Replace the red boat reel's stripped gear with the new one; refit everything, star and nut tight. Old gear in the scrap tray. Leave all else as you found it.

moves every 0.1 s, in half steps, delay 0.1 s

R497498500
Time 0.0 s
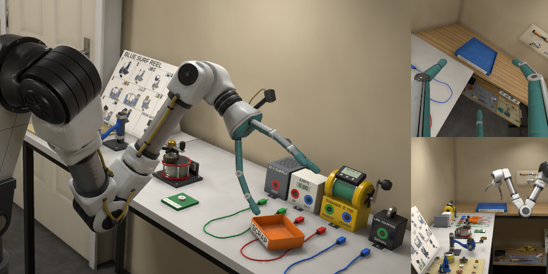C520 R553610511564554444434500425175t500404700i583548700m417548700e451641528

R497496500
R498492501500500497500
R501488502500500494500
R504480505502500490500e515504490
R508474506504500486500e523506483
R511466509504500481500e532508479
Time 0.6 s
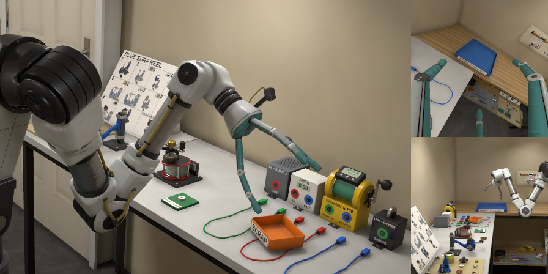C520 R553608512565552445434502425175t500404700i583548700m417548700e452641528

R514458514505498475500e535510476
R514450520505498472500e541510471
R514444522507496468500e545510467
R513440528507496465500e551510462
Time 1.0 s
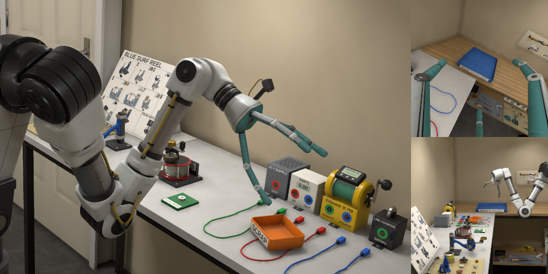C520 R556602514571545446435512425175t500404700i583548700m417548700e457643524

R513436534509494461500e556510455
R511432538509492458500e561508448
R508430543511488457500e564506443
R503430550509484455500e570504438
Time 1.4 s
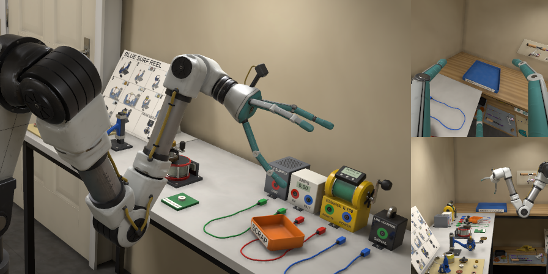C520 R559591520581532450442529424175t500404700i583548700m417548700e466644518

R497434558511482454500e574500432
R492440565510478453500e576498425
R486446570511474454500e579492420
R478456573509470455500e580486414
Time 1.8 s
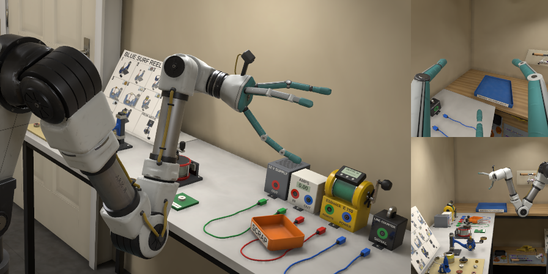C520 R561579529591512460459546421175t500404700i583548700m417548700e477645507

R472468579508466457500e581480410
R468482580504464458500e580474403
R465492579498462457500e581468397
R462500579487460453500e579462389
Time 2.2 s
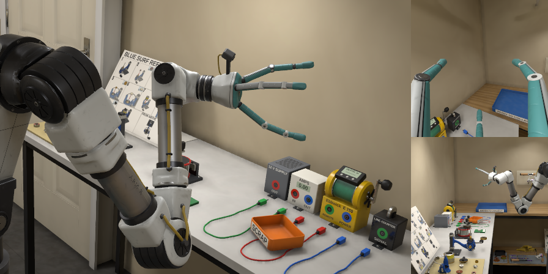C520 R558572543597490476486557419175t500404700i583548700m417548700e490642493

R456508582473458447500e573456378
R447518586460456440500e567448372
R426532599448450432500e562438369
R392536617443438423500e560430382
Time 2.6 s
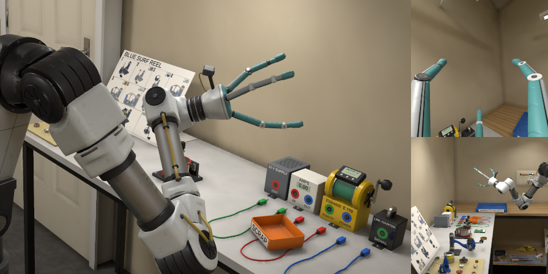C520 R551571558592461501521546414175t500404700i583548700m417548700e502636475

R350522635449426418500e552436416
R311492645461418417500e543448461
R277472642471414420500e534464500
R255466631475414421500e529472525
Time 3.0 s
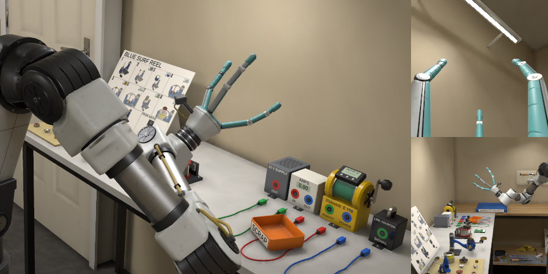C520 R528572582558433545563503423175t500404700i583548700m417548700e510627461

R241482615474418423500e528476536
R241512596468422422500e528476542
R251546580461428420500e528474542
R272578565456436420500e529472544
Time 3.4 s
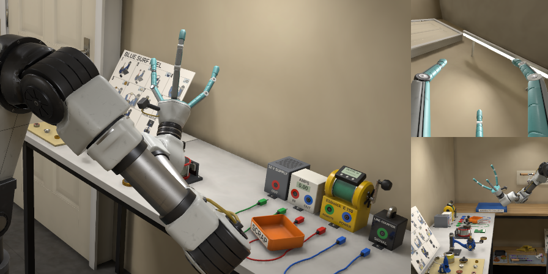C520 R484569604500429570584461461175t500404700i583548700m417548700e514624467

R298602553451444424500e529468546
R333620544445452429500e533462551
R369626540439460437500
R408620536431470446500e539444561
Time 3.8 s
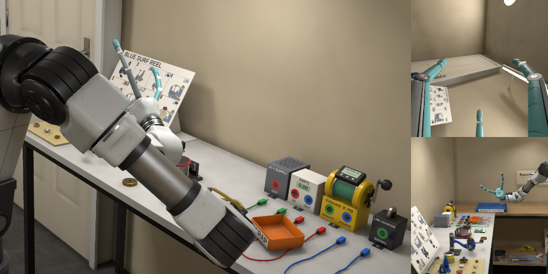C520 R447587614450459577565424503175t500404700i583548700m417548700e517621474

R439608530427480457500e541436564
R465590524422490467500e541428564
R487570516420498476500e543420566
R504552507420508483500e540414563
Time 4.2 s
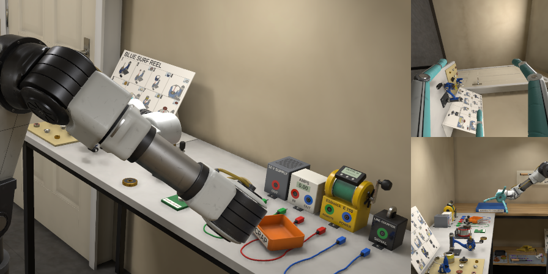C520 R433609620434505575542420542175t500404700i583548700m417548700e522613484

R516540497423516486500e538412557
R528530490426524487500e533412551
R541524484432530484500e527414545
R550518479436534483500e524416540
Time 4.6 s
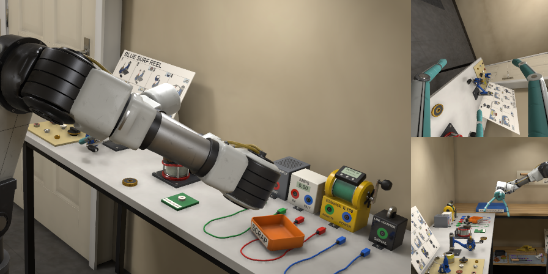C520 R436620620441543569540442571175t500404700i583548700m417548700e528601494

R559512474443538482500e520418536
R565504471449542480500e517422530
R569498470456544479500e515426524
R571492469463544479500e512428521
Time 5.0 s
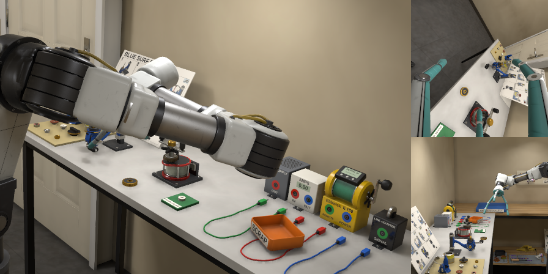C520 R447625616460569560551463577175t500404700i583548700m417548700e531588500

R571486469469544479500e510432518
R571482469472542479500e509438514
R566478470478540480500e506442510
R562476471482538481500e507448505
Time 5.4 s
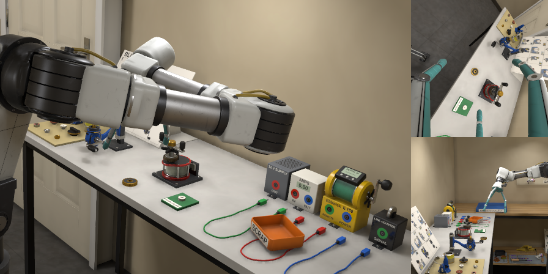C520 R460624610482583553566470569175t500404700i583548700m417548700e533577504

R555474472486536483500e504454505
R549476474489532483500e502460506
R542476478491528486500e504466499
R534478482492522488500
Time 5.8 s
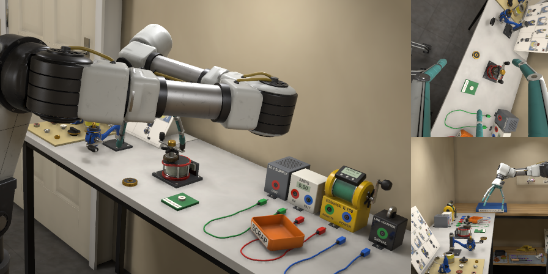C520 R472621605501588547576469557175t500404700i583548700m417548700e533569506

R528482484495518491500
R519486489496512493500
R512490492499508496500
hold
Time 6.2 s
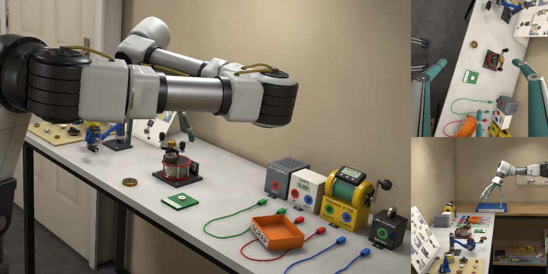C520 R478618602511590543580467549175t500404700i583548700m417548700e533565506

hold
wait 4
R494496500
R493496498
hold
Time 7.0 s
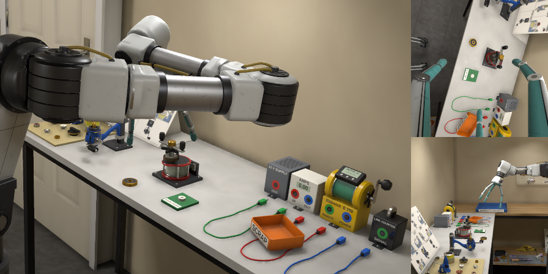C520 R479618602512590543581466548175t500404700i583548700m417548700e533564506

R494496500
hold
hold
hold
B501501500
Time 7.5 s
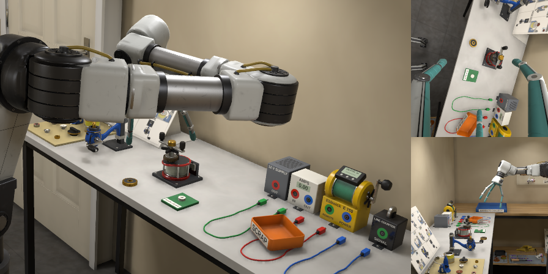C520 R478617602512590543581466548175t500404700i583548700m417548700e533564507

B509505500
B522512500
B534520500
B542526500
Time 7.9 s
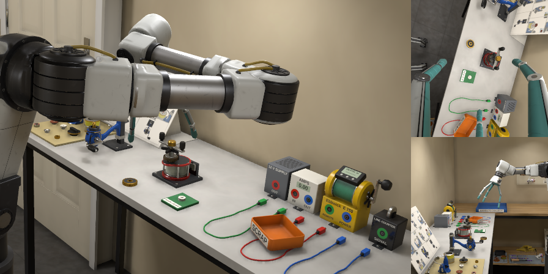C520 R480617608512589543581466548175t500404700i583548700m417548700e533564512

R491498505499500498500 B546528500
B544526500
B536521500
B525513500
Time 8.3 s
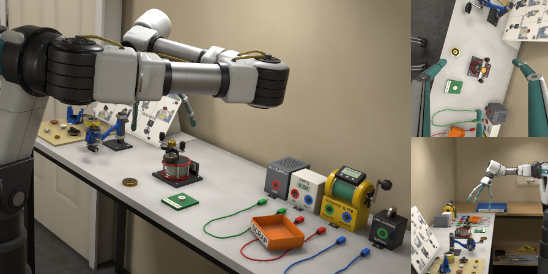C520 R478618633513590542581466548175t500404700i583548700m417548700e533564535

B511505500
hold
hold
hold
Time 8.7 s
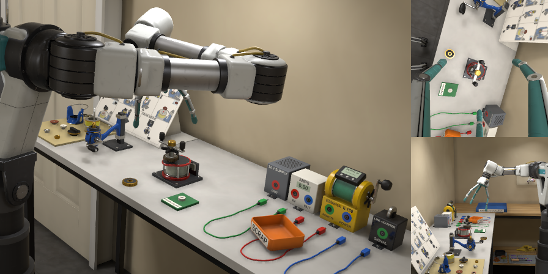C520 R479617636513590543581466548175t500404700i583548700m417548700e534564540

R495500504
hold
hold
hold
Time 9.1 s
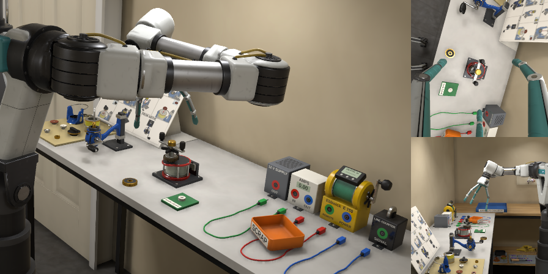C520 R479617636512590543581466548175t500404700i583548700m417548700e534564541

hold
hold
R498500501500504503500t500502500i498499500m502499500
R500504503497510505500t500508500i493496500m507496500
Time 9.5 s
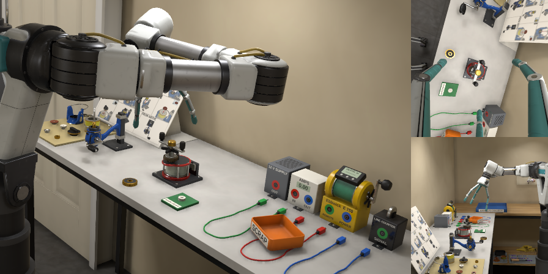C520 R479617636512590543581466548175t500404700i583548700m417548700e533564542

R501508507495518510500t500512500i490494500m510494500
R502512509492524512500t500511500i490494500m510494500
R502514512492526515500t500511500i490495500m510495500
R503514513492528515500t500511500i490495500m510495500
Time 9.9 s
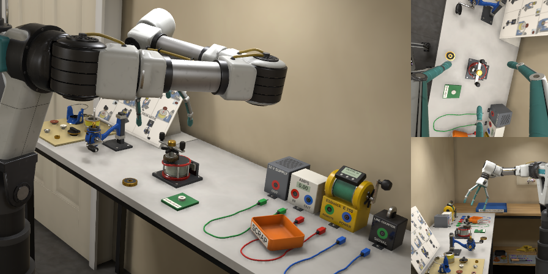C520 R479619637511592539587472541151t500418700i571541700m429541700e533565543

R503514513492530515500t500511500i491495500m509495500
R505514512490530513500t500511500i491494500m509494500
R502516512490530513500t500511500i491494500m509494500
R503516510490530513500t500511500i490494500m510494500
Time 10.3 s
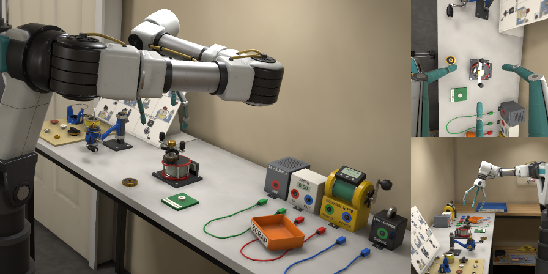C520 R480622639509594532595481527122t500433700i559534700m441534700e532566546

R503516510492530512500t500511500i490494500m510495500
R503514513492530512500t500511500i490494500m510494500
R503514513491530511500t500512500i490494500m510494500
R503514513491530511500t500512500i490494500m510494500e491500518
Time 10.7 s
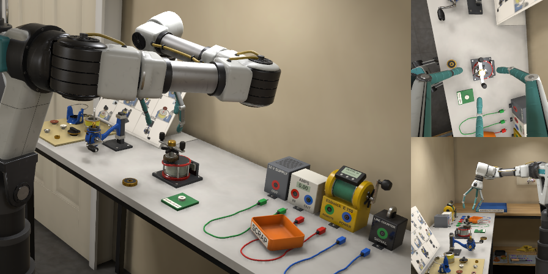C520 R481625641507596526599490511093t500448700i546526700m454526700e530568549

R502514512491530511500t500512500i490494500m510494500
R503514510489532509500t500512500i489494500m510494500
R505516512489532509500t500512500i489494500m511494500
R505516512489532509500t500513500i489494500m511494500
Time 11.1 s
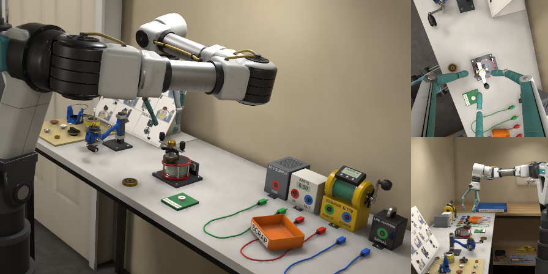C520 R482628642505598519600496493062t500464700i533519700m467519700e529568553

R503516513489532509500t500512500i489494500m511494500
R503514513488532508500t500506500i495497500m505497500
R503516513490532506500t500503500i495497500m505497500
R503516513490530506500t500504499i495497499m505497499
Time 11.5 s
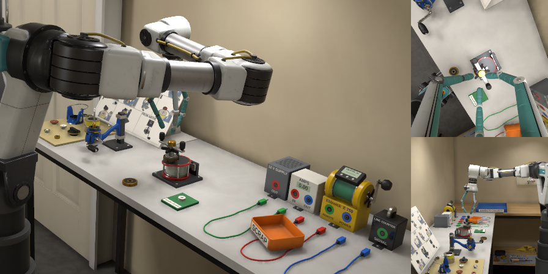C520 R483631644503599511597500476036t500477700i522512700m478513700e527569556

R505516512490532506500t500509498i490494497m510494497
R503514510488532505500t500499500i499500500m501500500
R502514512488532505500t500497501i503502501
R503516510490530503500
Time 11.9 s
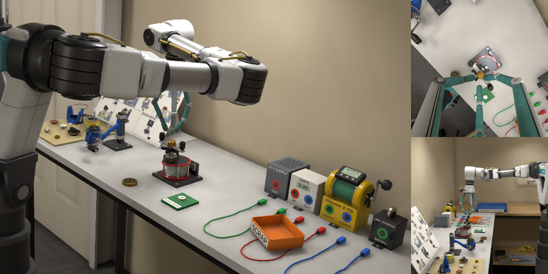C520 R484634646501600505591501458025t500480699i516509699m484509699e524570560

R501522507491522502500t500499500
R501530504m499500500
R498534501
R497532500e500512497
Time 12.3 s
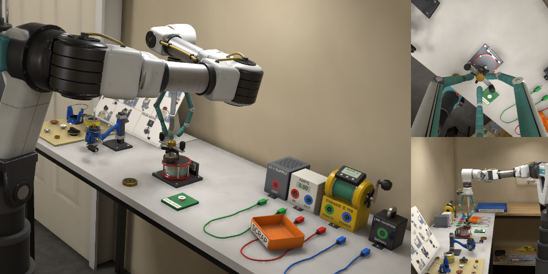C520 R485638647500600500586500448031t500478699i519511699m481511700e522572563

R496526498
R497520500
R497512500
hold
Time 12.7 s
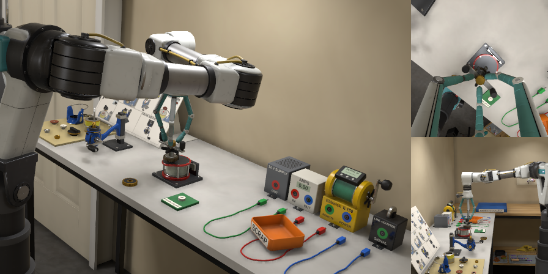C520 R485643647500600500585500448031t500478699i519511699m481511700e522574563

hold
hold
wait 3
R499498498500496500500t500505500i496497500m504497500
R500496497500490500500
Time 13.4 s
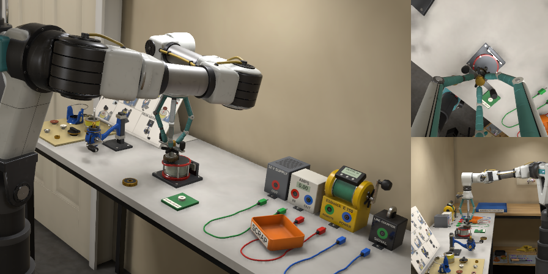C520 R485644647500600500585500448031t500478699i519511700m481511700e522574563

R500496497500488500500t500505500i496497500m504498500
R500496497500480500500t500505500i495498500m505498500
R499496498500446500500t500504499i494497498m506497498
R499498498502406499500t500508497i489494496m510495496
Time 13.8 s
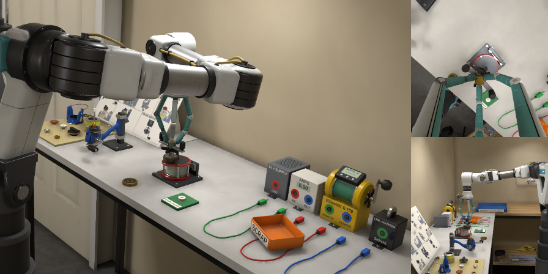C520 R485643646500600500590500456021t500483700i515509700m485508700e522574563

R499498498502376499500t500509496i488492495m512494495e505488496
R497496497500364500500
R499496498500360500500m512496496
R497496500500358500500
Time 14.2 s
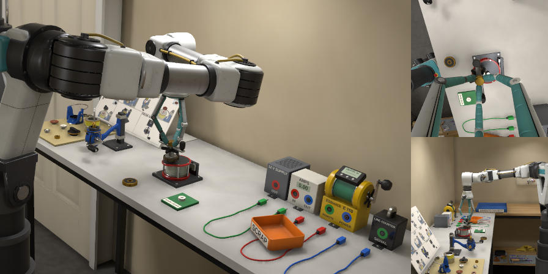C520 R485643646500600500598500521020t500484699i514508700m486507699e523573562

R499496498500356500500i489492495e503488497
R497496500500356500500
R497496500500356500500
R497496500500356500500
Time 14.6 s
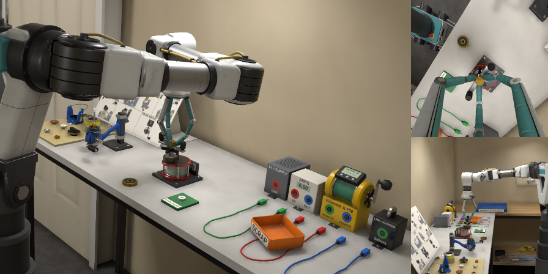C520 R485644646500600500552500585019t500484699i514508699m486507699e523571562

R497496500502356499500e503486497
R496496498502356499500
R496496498502356499500
R496496498500356500500
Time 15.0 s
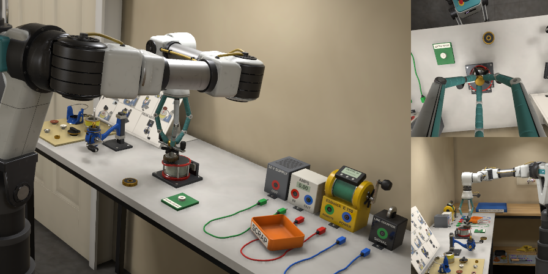C520 R485643646500600501474499597019t500484699i514508699m486507699e523569562

R497496500499356498500
R497496500499356498500i490491496e500492500
R496496498500356500500
R496496498500356500500
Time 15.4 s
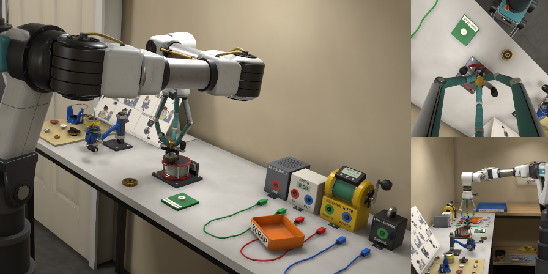C520 R485643646500600500412500548019t500484699i514508699m486507699e523569563

R496496498500358500500e502490499
R496496498502358499500t500509497i489491495m513495495
R496496498502356499500t500510497i487490495m515494495
R497496497502356499500t500512496i485490494m516493494
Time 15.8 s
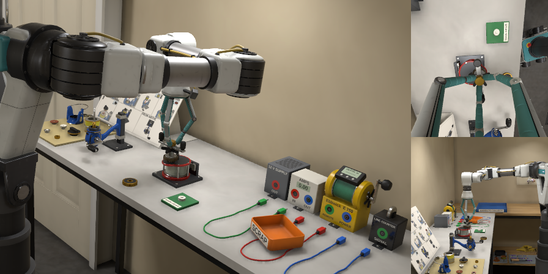C520 R485643646500600500405500470019t500484699i514507699m486507699e523567563

R497496497500356500500t500513496i485489494m517493494e502492499
R499496498499356498500
R499494498499356498500
R497494497502356499500
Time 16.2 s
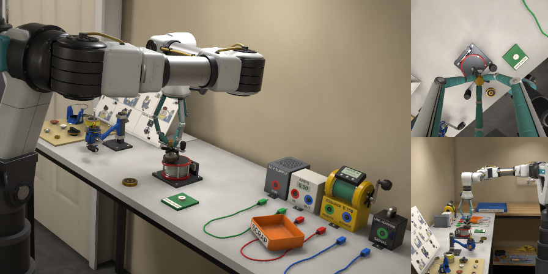C520 R485643646500600500456500410019t500484699i514507699m486507699e523566563

R497496497502356499500e502496499
R499496498500364500500
R499496498500402500500
R499496498500446500500
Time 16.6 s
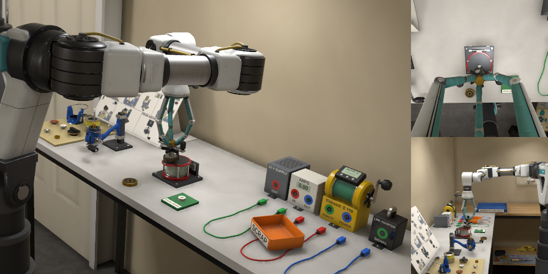C520 R485643646500600500532500405019t500484699i515507699m486507699e523565563

Rt500511497i487491495m513494495
Rt500509498i490493496m511496497
R497496500500498500500t500510497i488492495m513495496
Rt500509497i490493496m511496496
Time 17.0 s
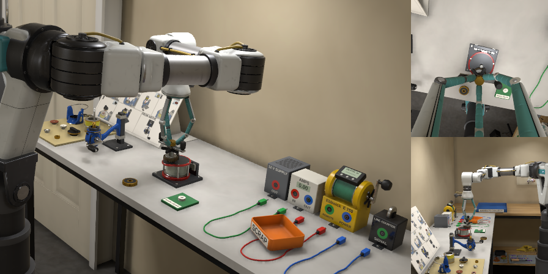C520 R485643646500600500547500411020t500483699i515507699m486507699e523565563

hold
hold
Ri490492496
hold
R499494498
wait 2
R496492498t500505499i495496498m506498498
R496492498502506499500t500501500i500501500m501500500
R497490500500542500500t500499500i501500500m499501500
R497490500500584500500t500499500i501501500m499501500e500496500
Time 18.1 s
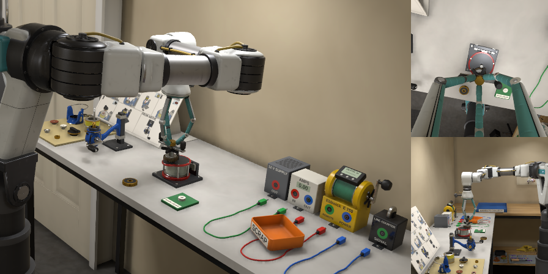C520 R485643646500600500546500411021t500483699i515508699m485507699e523565563

R499492498500616500500t500498500i501501500m498501500e500498500
R497494500500630500500
R496496498500636500500i502501500m498501500
R496496498500638500500t500499500m499501500e500504500
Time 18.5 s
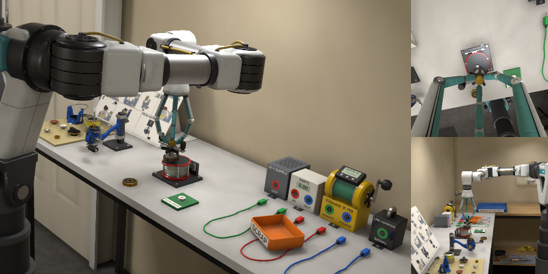C520 R485642646500600500493500400025t500481699i517509700m483509699e523565563

R496498498500638500500t500499500i501501500
R497498500500638500500
R497498500498638501500
R499498498498638501500e500504500
